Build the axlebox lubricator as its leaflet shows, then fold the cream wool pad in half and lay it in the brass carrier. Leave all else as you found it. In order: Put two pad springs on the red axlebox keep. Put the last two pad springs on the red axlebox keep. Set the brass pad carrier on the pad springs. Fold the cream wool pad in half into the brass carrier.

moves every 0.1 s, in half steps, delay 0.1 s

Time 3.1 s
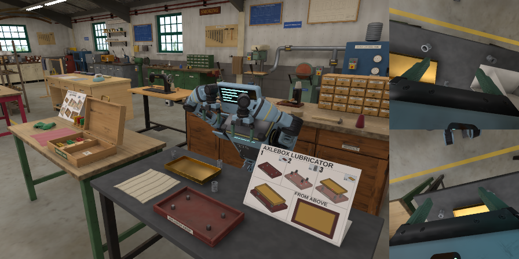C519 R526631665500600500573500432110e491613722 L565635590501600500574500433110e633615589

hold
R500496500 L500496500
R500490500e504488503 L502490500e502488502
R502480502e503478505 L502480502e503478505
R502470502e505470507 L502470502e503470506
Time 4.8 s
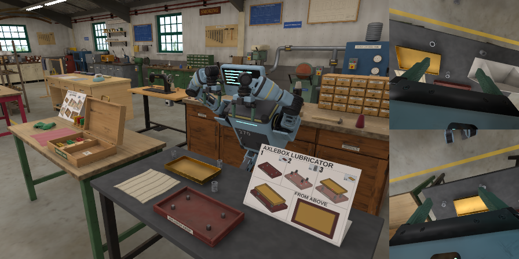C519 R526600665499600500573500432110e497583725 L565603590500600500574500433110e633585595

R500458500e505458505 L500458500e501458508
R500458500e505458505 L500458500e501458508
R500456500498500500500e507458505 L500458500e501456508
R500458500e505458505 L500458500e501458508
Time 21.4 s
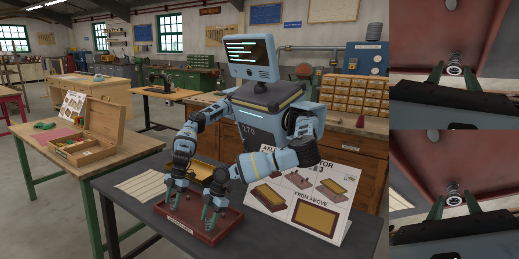C519 R470673501477594475573500432055e500604588 L510673465471594481554500416055e598595462

R499446568505504495500 L510446560
R493468594505504493500 L511468582
R492492606505504493500 L513492595
R493502612505506493500 L515504599e472492512
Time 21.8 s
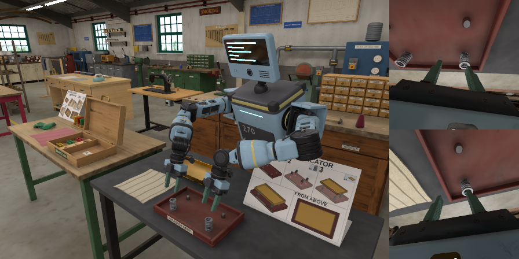C519 R469666516479595478571499430056e490596600 L512666479471594481554500416056e598591462

R493502612505506495500 L515504601e466492516
R493504612505506495500 L515504601e461498519
R493506614507506493500 L515506601502502498500e457502522
R493502612507504493500 L515504601
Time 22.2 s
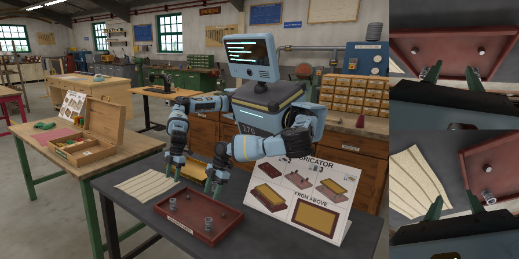C519 R468666540482597482568499427056e480592621 L515667501471594481554500416056e590590465

R495506612505504493500 L517504599
R493504612505506495500 L515504601
R493502612505506495500e499490597 L515504599
R493502612505506493500e505490596 L513504595
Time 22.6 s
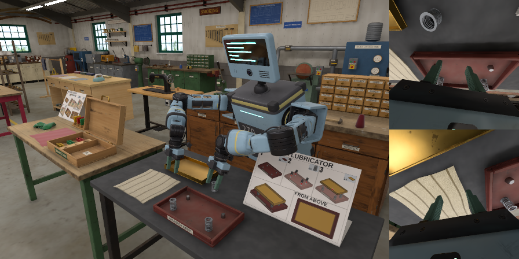C519 R466667565485598486565499424056e477591643 L518667523471594482553500415056e579591472

R493502612507504493500 L512504586
R493504610507504495500 L511504568
R493502610505506495500 L508500547
R493502610505506495500 L505500525
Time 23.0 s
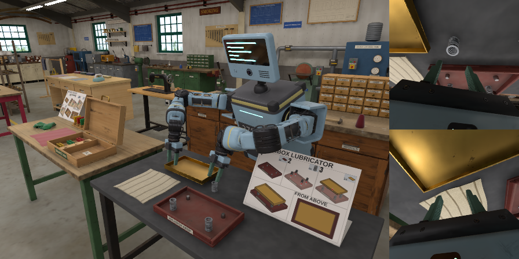C519 R465667589489599490563499422056e479589664 L521668539471594482553500415056e568593482

R493502610505504495500 L501500508
R493504610507504495500
R493502610507506493500e544504581
R493502610505506493500e550504579
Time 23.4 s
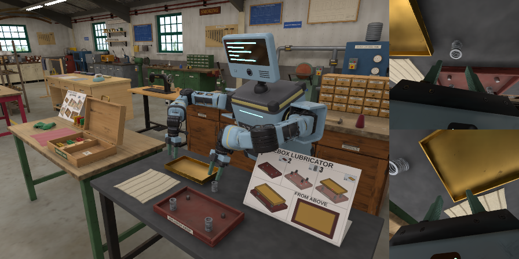C519 R464668613493600494560499420056e486591685 L521668542471594482553500415056e566593484

R493502610505506495500
R494502606505506495500
R495502598505504495500
R495502578505504495500
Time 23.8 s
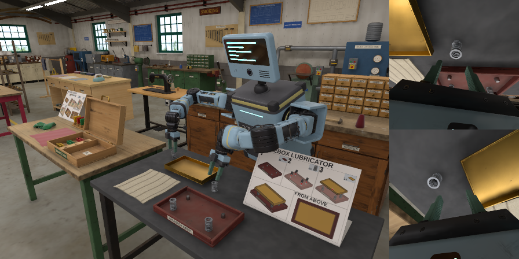C519 R462668636497600497556499417056e498594702 L521668542471594482553500415056e566593484

R496502556507506495500
R498500530
hold
hold
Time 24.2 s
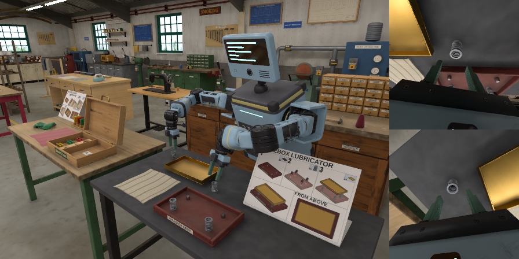C519 R462668647500600500554500416056e504595708 L521668542471594482553500415056e566593484

hold
R502522502 L502522502
R503544505 L504544503
R503556505 L502556502500498498500
R502554502 L500554502
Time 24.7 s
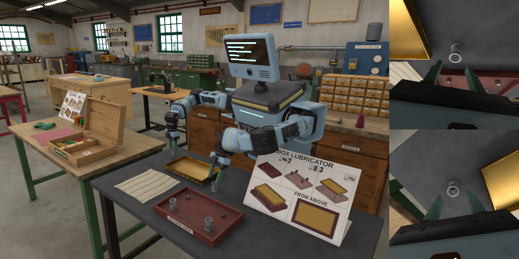C519 R462674647500600500554500416056e503596707 L522674542471594482553500415056e566598485

R502544502 L500546502
R502532500 L502532500
R500516500 L502516500
L500506500
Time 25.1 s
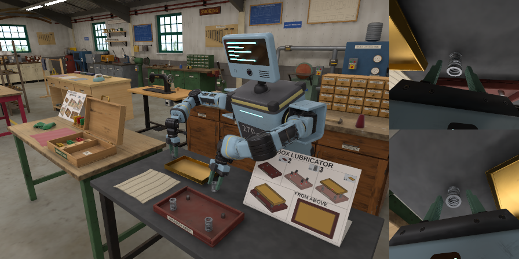C519 R463682647500600500554500416056e502597706 L522682542472594482554500416056e565602486

hold
R500500500500500500460 L500500500498500500460
R500500500500500500460 L500498500498500500460
R500500500500500500460 L500498500500500500460
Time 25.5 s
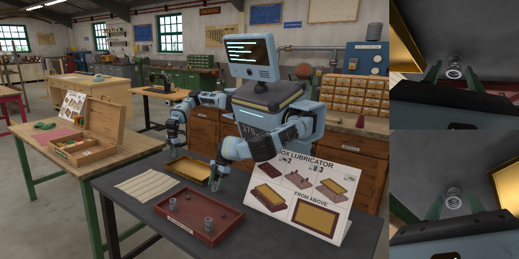C519 R463683647500600500554500416052e502597706 L522683542472594481554500416051e565603486

R500500500500500500462 L500500500500500500464
hold
hold
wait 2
R500468500 L500468500
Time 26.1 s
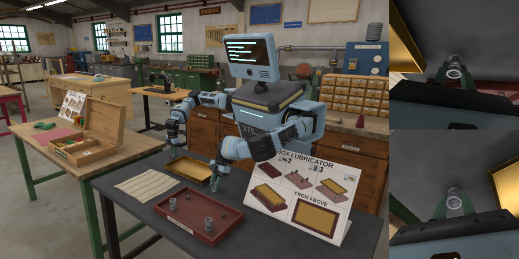C519 R463683647500600500554500416031e502597706 L522683542472594481554499416030e565603486

R501436496 L501436496
R505424475 L503424474
R513434445500500500500 L505434446e540448457
R518458416e457478458 L505460416e558460443
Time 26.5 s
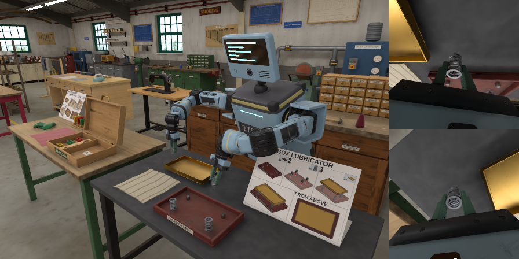C519 R463672646500600500554500416031e503596707 L522672540471594481554499416030e567596483

R520484400 L506488400e571480439
R520498394 L509502392e579492440
R523502392 L507502392500500502500e580494448
R524504394 L508506394e579496454
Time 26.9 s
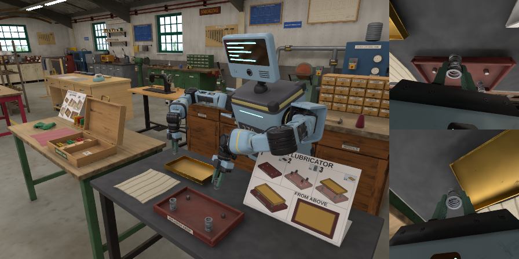C519 R467667625500600500554501416031e492591695 L523667520472594481554499416030e582590471

R522502394 L508504394
R522500394 L508504396
R522502394 L507504404
R522502394 L504502424
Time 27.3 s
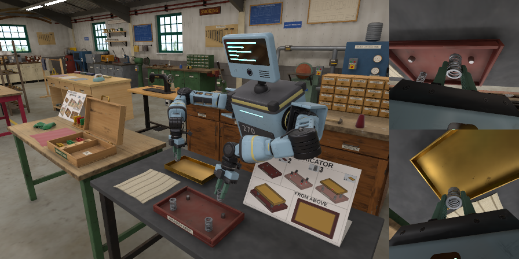C519 R473668599500600500554500416031e480589669 L526669494471594482554500416030e601590461

R523502392 L503502446
R520502394 L502500472
R522502394e492500394
R522502394e500500395
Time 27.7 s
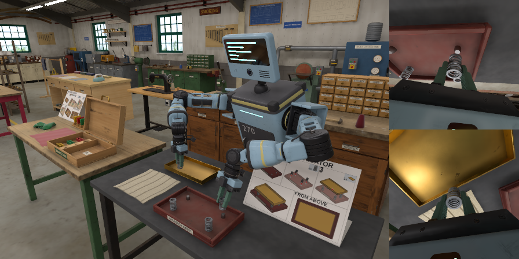C519 R477668576500600500554500416031e477589646 L526669484472594481554500416030e606590459

R523500392e508506394
R520498394e514510397 L500498500
R522504394e522510398
R522504394
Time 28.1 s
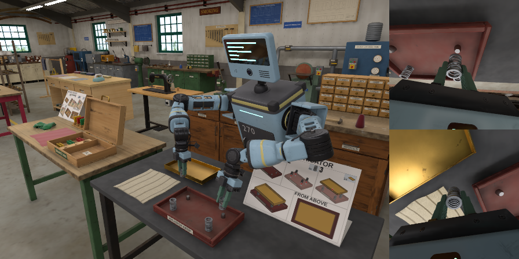C519 R481668555500600500554500416031e478591628 L526669484471594481554499416030e605590459

R520498394
R524504398
R519502404
R516502424
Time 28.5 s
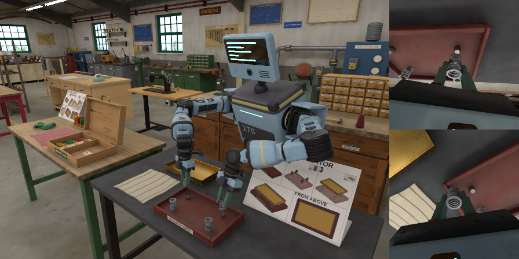C519 R486669532500600500554500416031e486594606 L526669484472594481554499416030e606590459

R511500449
R503500474
hold
hold
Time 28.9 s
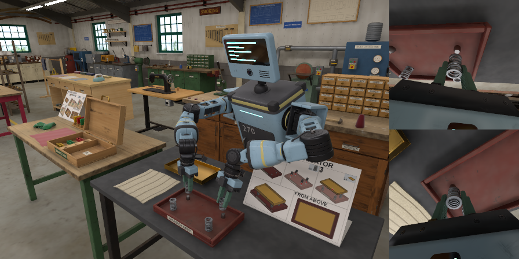C519 R489669520500600500554500416031e494597595 L526669484471594481554500416030e606590459

hold
R497514504 L500516498
R495530505 L501534494
R495540505 L503542496
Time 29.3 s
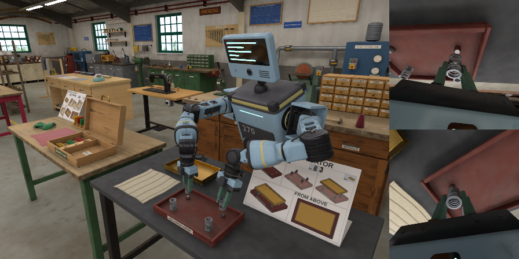C519 R489670520499600500554500416031e494597595 L526670484471594481554500416030e605591460

R495538503 L500540498
R498534502 L500536500e490512503
R500528500 L500530500
R500516500 L498516500
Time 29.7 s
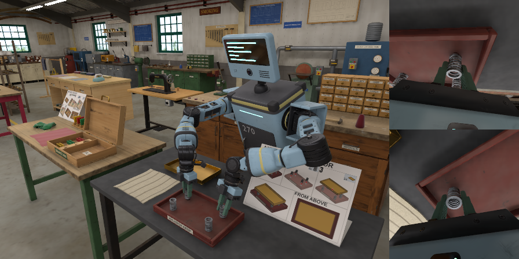C519 R488679521500600500554500416031e494602595 L527679484472594481554499416030e604595460

L500508498
hold
hold
R500504500500500500517 L498508498500500500518
hold
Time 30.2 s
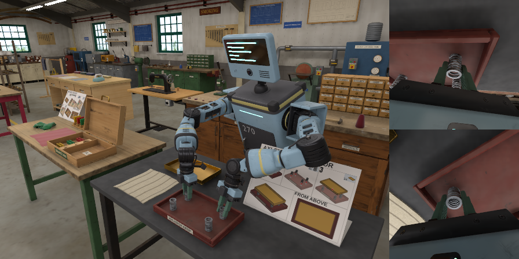C519 R488680521499600500554500416031e494603595 L527680484471594481553499415030e604596460

hold
hold
hold
hold
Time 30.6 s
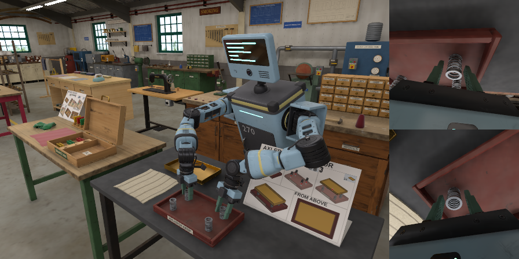C519 R488681521499600500554500416048e494604595 L526681483471594481553500415048e603596460

hold
R500468500 L502468500
R499438506500500500486 L501438506502498498486
R491430533500496500500 L500428532505496497500
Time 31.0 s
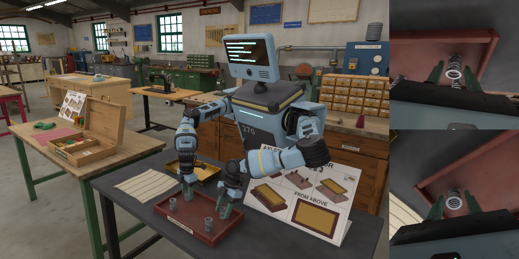C519 R488678521500600500554500416048e494602595 L527679483471594481554499416048e604595460

R485448569502494498500 L497442564505494493500
R477470594500492498500e449462590 L494466592507492491500
R474494605500492500500 L492492606508490489500
R473504611500492500500 L493506610508490489500e418498537
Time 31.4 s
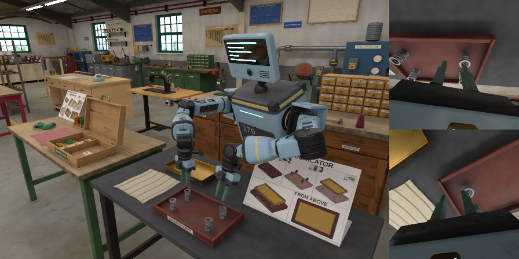C519 R485667533500600500557500418034e485593608 L526666496476596484557501418034e599589462

R475506612500492498500 L493508612507492491500e417502543
R475504612502492498500 L493506612507492491500e421506548
R473504611502492500500 L493506612509490491500e424512552
R473504611500492500500 L493508612509490491500e425514559
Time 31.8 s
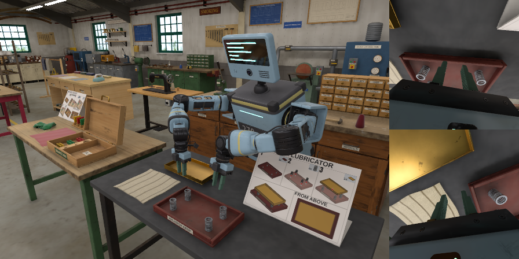C519 R479667558500600500562500421034e478590631 L524667520484598488563501422034e581589471

R475506610500492498500 L493506612507492491500
R475506612502492498500 L493506612507492491500
R473504611502492500500 L491504610509492491500
R473504609502492500500e521498602 L491506608509492491500
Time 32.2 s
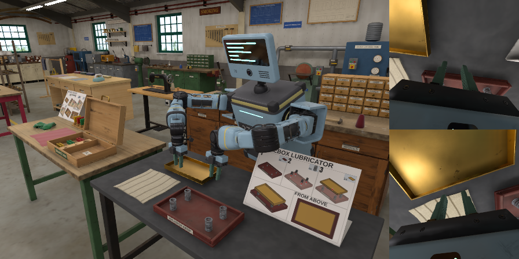C519 R474668582500600500567500425034e477590655 L522669544491599492568501427034e565593485

R475506608500492500500e527498599 L494506600507490491500
R476506606500492500500e532502593 L495504580507490493500
R478506600502492498500 L496504556507492493500
R481502578502492500500 L498500530507496495500
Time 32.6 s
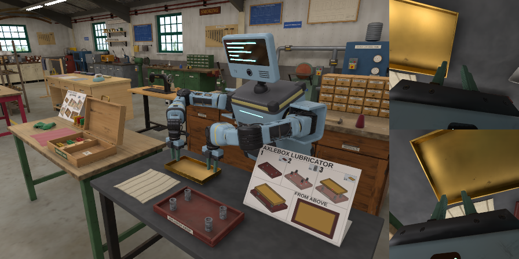C519 R468670606500600500571500430034e483591677 L521670565498600498573500432034e555597499

R486502557500492500500
R492502529
R497500508
hold
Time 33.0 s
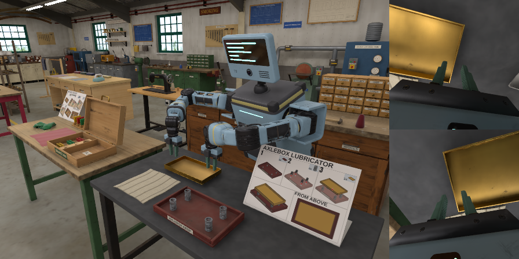C519 R465670618500600499575499433034e488592688 L520670569500600500575500433034e554598501

hold
hold
R501530504 L502532500
R503558506 L502562498
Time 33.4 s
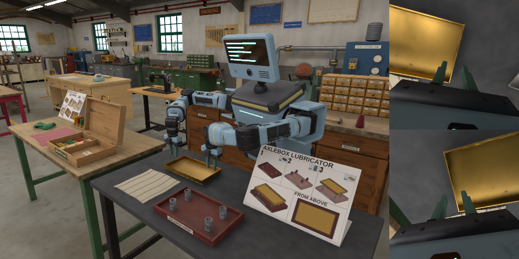C519 R465670618500600500575500433034e488592688 L520670569500600501575500433034e554598501

R503564505502500500500 L502568498498500500500
R502548502 L500552498
R502528502 L500530500
L500508500500500502500
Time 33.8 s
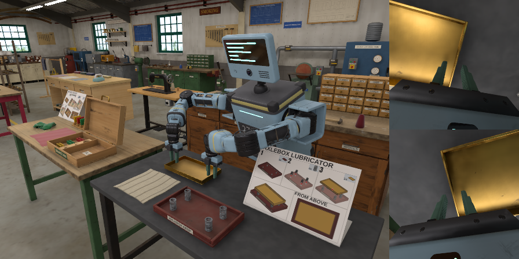C519 R466682619500600501575500433034e487596686 L521683569501600500575499433034e554606503

hold
R500500500500500500466 L500500500500500500466
hold
hold
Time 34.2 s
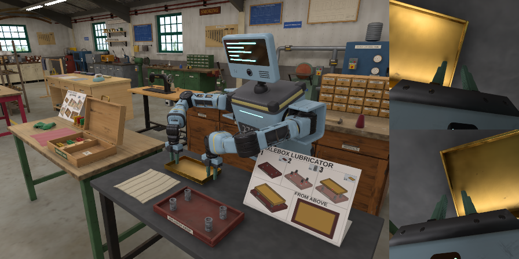C519 R466683619500600501575500433030e487596686 L521684569500600500575500433032e554606503

hold
hold
hold
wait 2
R500466500e505484509 L500468500
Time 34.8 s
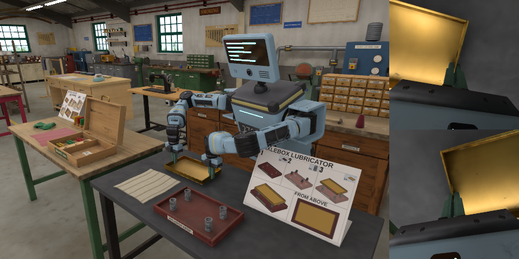C519 R466683619500600501575500433004e487596686 L521684569500600499575500433004e554606503

R501434496e508472515 L500434498
R500412482e503468505 L500412484
R505416466 L505414466
R505436434 L505434434
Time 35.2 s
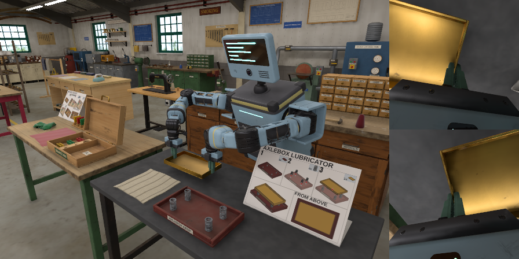C519 R466672618500600500575500433004e488592687 L521673568500600499575499434004e554600501

R506468408 L506468408
R506488394 L506490394
R507494392e467488401 L506496394
R506498394e474490398 L506498396e559490435
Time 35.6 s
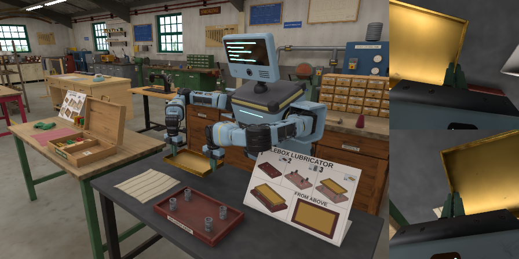C519 R467663601500600501574500433004e481589673 L522664550500600500574500433004e564594487

R508498394e481496399 L506496396e560490442
R506498394e487500399 L506496396e562494448
R508498394e494502398 L506498398e563496452
R508498394e502506399 L504498398500498502500e560498458
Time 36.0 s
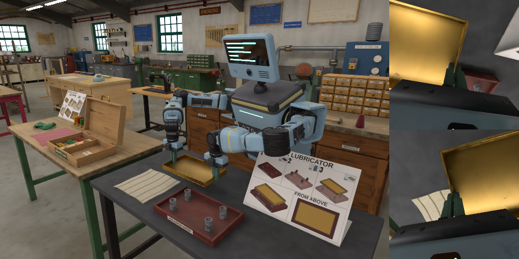C519 R468663578501600501574500433004e477587650 L524664527500600499574499433004e577593474

R509498392e508508398 L504496398e559498464
R509498392e514510397 L504496396e557498469
R509498392e522512396 L504498398e552500473
R508498394e530514397 L504498398e547502478
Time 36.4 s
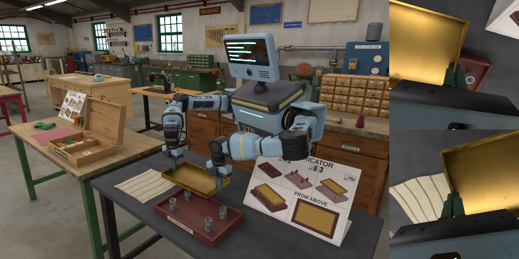C519 R470664552500600501574501433004e480590622 L526665501500600499575499433004e593593464

R509498392e538516396 L502496397e543502484
R508496394e548518396 L502494399e536500485
R509498400e558522397 L503498406e530502490
R507496418e558520413 L500496423e521500493
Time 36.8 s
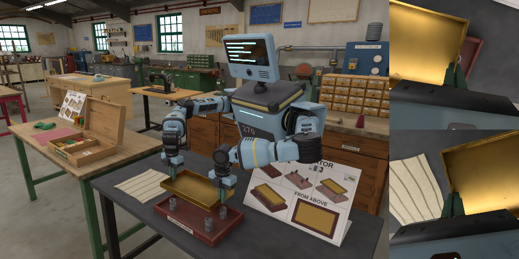C519 R471664532501600501574500433004e487593605 L527665481500600499575499433004e600593461

R506498440e549516434 L499496445e510500497
R504500468e529510466 L498496473e504502499
Re509500491 L497494495
R500496498498498502500
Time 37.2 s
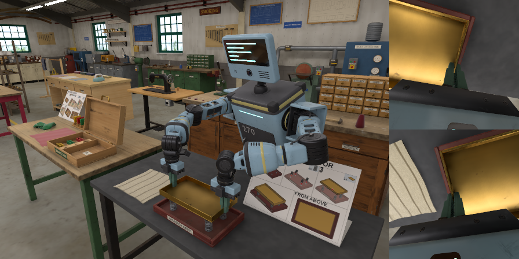C519 R472664519501600501574501433004e498597590 L528665468500600499575499433004e603594460

hold
L495498505
R502506500 L495506505
R502518500 L495516507
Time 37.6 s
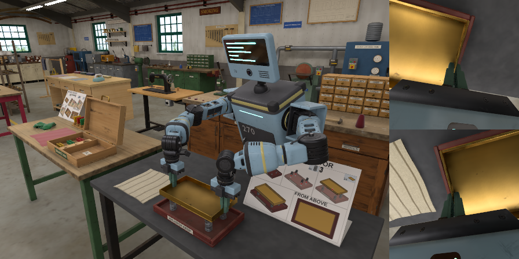C519 R472664519500600501574500433004e498597590 L528665468500600499575499434004e603593460

R502524500 L495522507
R500524500 L495522507
R502520498 L495520505
R502518498 L495518505
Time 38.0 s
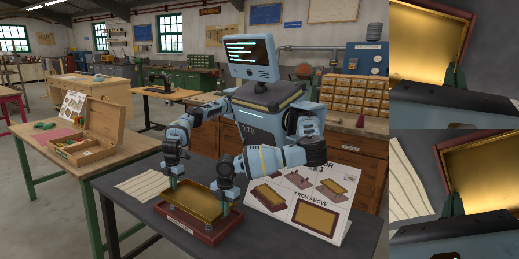C519 R472669519500600501574500433004e498600589 L528670468500600498575499433004e602596460

hold
hold
R502504500498498500520 L495504505502498500520
hold
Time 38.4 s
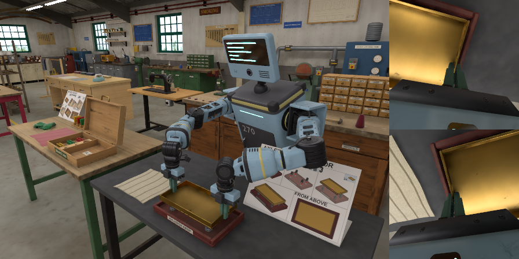C519 R472671519500600501574501433004e499601589 L528672468500600499575499433004e602597460

hold
hold
hold
L500502502
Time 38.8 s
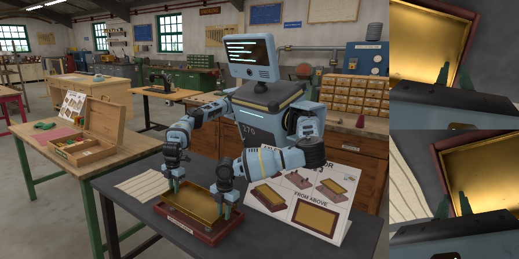C519 R472672519500600500575500434024e499602589 L528672468500600500575500434024e602597461

R498500500
hold
hold
R500468500 L500470502
R498440502500504500526 L497440506500496500526
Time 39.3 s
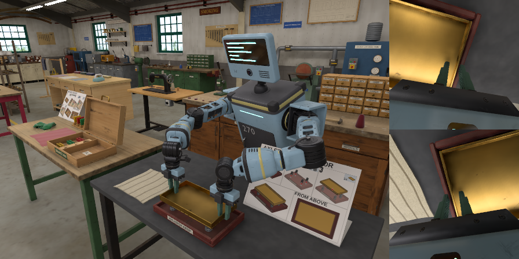C519 R472671519500600500575500434024e499602589 L528672469500600500575500434024e602597461

R490434511501524496500 L483428520504476503500
R487456520501548492500 L467444538508454501500e472474510
R474476529501558490500 L448468556510442499500e451484520
R467490536501558490500 L437490566510440499500e438498526
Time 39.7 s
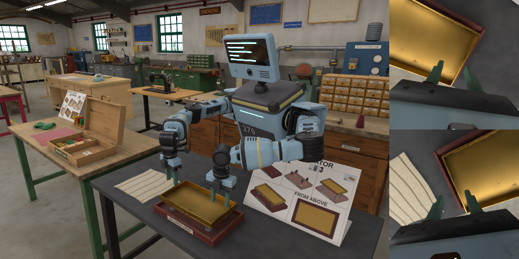C519 R470659522503600500557498418050e496595592 L522659474499600503588503453050e600592461

R464500542501558490500 L434504572510440499500e435506530
R466504540501558490500 L434506570510442499500e439506532
R464504540501560490500 L434504570510442501500
R467506538499558490500 L432506569510440501500
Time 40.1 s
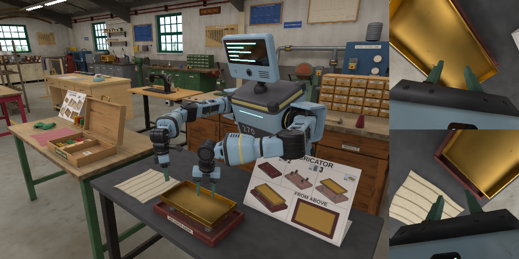C519 R462659530510599498516496401050e490595599 L508659489496600509600504496050e586592468

R467508536499558490500 L432508569510440501500
R469508532501558490500 L434506570510440501500
R474506529501558490500 L437504564510440501500
R479504523501558492500 L444504557510442501500
